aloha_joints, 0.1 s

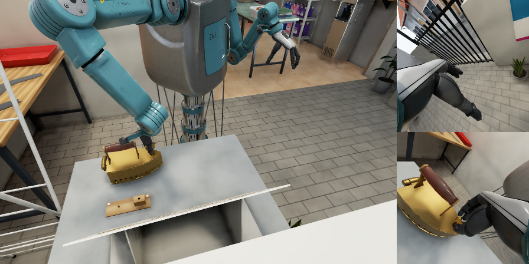R joints 17 102 -75 118 -72 56 36, 75 -441 102, 0 0 -100, -80 59 0, 22, tips 15 28 125, 21 65 125, 4 66 125. L joints 13 9 -16 143 0 -115 19, 368 180 241, 0 0 -100, -100 0 0, 96, tips 15 12 123, 21 -106 124, 4 -106 125. Torso joints 423. Base. Camera 490 -814 618, -37 66 -65, 87 49 -1
[0.224, 0.154, -0.284, 2.498, 0.003, -2.001, 0.324, 1.00, 0.015, 0.012, 0.123, 0.021, -0.106, 0.124, 0.004, -0.106, 0.125, 0.300, 1.782, -1.308, 2.058, -1.258, 0.978, 0.635, 0.23, 0.015, 0.028, 0.125, 0.021, 0.065, 0.125, 0.004, 0.066, 0.125, 0.423, 0.000, 0.000, 0.000]

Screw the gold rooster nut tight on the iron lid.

[0.224, 0.154, -0.284, 2.498, 0.004, -2.001, 0.324, 1.00, 0.015, 0.012, 0.123, 0.021, -0.106, 0.124, 0.004, -0.106, 0.125, 0.296, 1.774, -1.294, 2.070, -1.301, 1.000, 0.637, 0.23, 0.015, 0.028, 0.125, 0.021, 0.065, 0.126, 0.004, 0.066, 0.125, 0.423, 0.000, 0.000, 0.000]
